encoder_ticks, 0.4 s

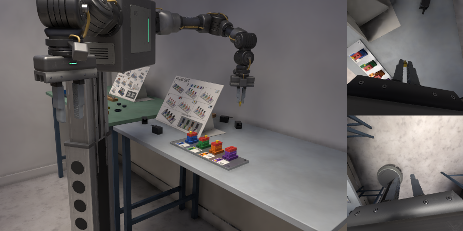R joints 41 120 -54 127 -70 13 -47, 201 -595 342, 0 1 -100, -44 -90 0, 28. L joints 94 45 -113 99 -70 0 65, 515 349 204, 0 0 -100, 98 20 0, 11. Torso joints 915. Base. Camera 557 -1112 503, -24 93 -26, 97 26 2
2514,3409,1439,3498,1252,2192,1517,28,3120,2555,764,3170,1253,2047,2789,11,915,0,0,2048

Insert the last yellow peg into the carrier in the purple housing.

2514,3410,1440,3498,1252,2193,1517,28,3050,2381,803,3181,1250,1991,2980,0,915,0,0,2048
